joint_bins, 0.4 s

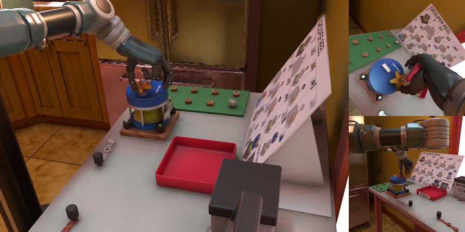R joints 100 60 -105 129 -126 65 -111, 486 -137 149, 1 -1 -100, 99 17 1, 60, tips 11 10 124, 24 85 125, 6 85 125, -10 40 66, -22 39 60. Torso joints 714. Base. Camera 641 -951 554, -10 85 -52, 99 8 -6

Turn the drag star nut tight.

126 112 131 124 130 128 128 175 130 127 128 128 128 128 128 128 128 128 128 128 128 128 128 128 128 128 128
